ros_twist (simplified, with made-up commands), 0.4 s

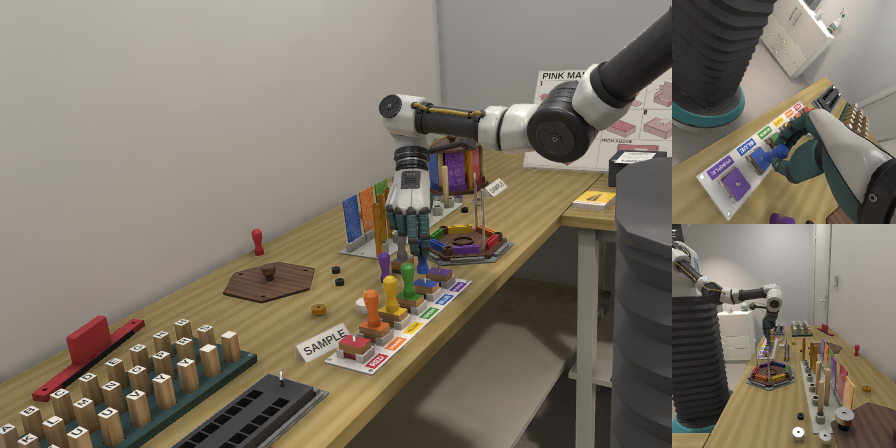R 472 -369 103, 0 0 -100, -17 99 0, 15, tips 15 30 124, 24 60 125, 6 59 125, -10 43 56, -22 42 51. Base. Camera 146 743 546, 38 -87 -32, -92 -37 -10

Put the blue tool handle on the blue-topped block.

twist: {linear: {x: -0.003, y: 0.001, z: -0.005}, angular: {x: 0.00, y: 0.00, z: 0.00}}
gripper: {position: 0.000}
thumb: {thumb_x: 0.000, thumb_y: 0.000, thumb_z: 0.000}
index: {index_x: 0.000, index_y: 0.000, index_z: 0.000}
middle: {middle_x: 0.000, middle_y: 0.000, middle_z: 0.000}
ring: {ring_x: 0.000, ring_y: 0.000, ring_z: 0.000}
little: {little_x: 0.000, little_y: 0.000, little_z: 0.000}
cmd_vel: {linear: {x: 0.000, y: 0.000}, angular: {z: 0.000}}
